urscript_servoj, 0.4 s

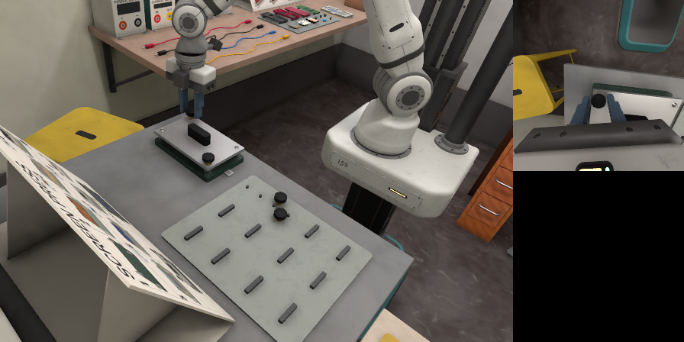R joints 48 26 107 0 47 -58, 402 -374 63, 0 0 -100, -17 99 0, 32. Torso joints 401. Camera 943 222 544, -63 -44 -63, -64 76 11
servoj([0.8326, 0.4613, 1.8654, 0.0069, 0.8169, -1.0086])
rq_move(180)
set_torso([0.401])

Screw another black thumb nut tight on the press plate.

servoj([0.8318, 0.4587, 1.8688, 0.0052, 0.8132, -1.8443])
